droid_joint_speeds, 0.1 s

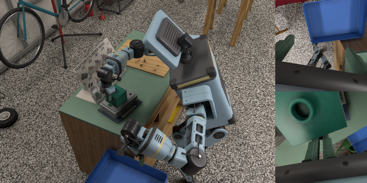R joints 119 1 -91 63 94 -91 -161, 564 26 150, 0 0 -100, -67 74 0, 9. L joints 96 87 -46 107 97 -115 65, 374 511 257, 0 0 -100, 70 -72 0, 110. Torso joints 424. Base. Camera 277 1221 1399, 6 -71 -70, -100 -5 -4

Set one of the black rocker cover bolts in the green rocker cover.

[-0.11, -0.01, -0.08, 0.02, -0.06, 0.13, 0.03, 1.00, 0.00, 0.00, 0.00, 0.00, 0.00, 0.00, 0.00, 0.00, 0.000, 0.000, 0.000, 0.00]
